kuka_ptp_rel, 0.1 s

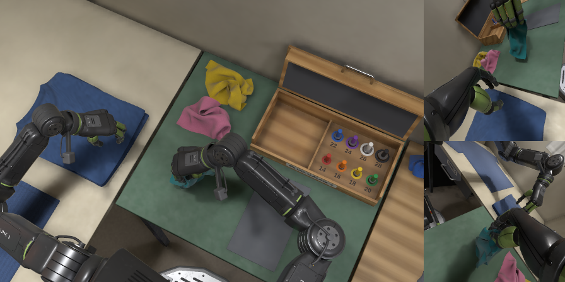R joints 83 10 -77 88 107 -69 -42, 385 118 1016, -1 5 -100, -43 90 5, 0, tips 16 47 121, 23 58 126, 3 54 125, -13 50 122, -27 51 109. L joints -1 70 18 115 93 -80 -23, 383 368 1004, -1 1 -100, -71 70 1, 35, tips 15 -22 125, 24 -71 125, 7 -72 125, -10 -40 66, -22 -39 60. Torso joints 432. Base. Camera 84 -174 2371, 29 19 -94, 45 -89 -4

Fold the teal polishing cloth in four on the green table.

R: PTP_REL {A1 0.56, A2 1.86, A3 1.07, A4 1.38, A5 -0.12, A6 0.66, A7 2.29}
R: SET_index({index_x 0.0, index_y -1.4, index_z -0.5})
